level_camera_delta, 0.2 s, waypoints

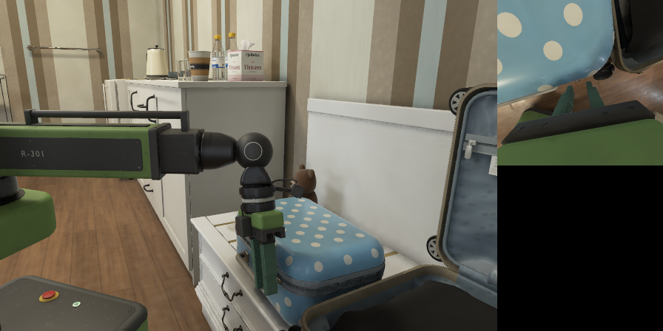R 34 383 583, 9 97 -23, 38 -25 -89, 30. Camera 484, 0 25 97, 100 0 0

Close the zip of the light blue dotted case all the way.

R512500506500501500500
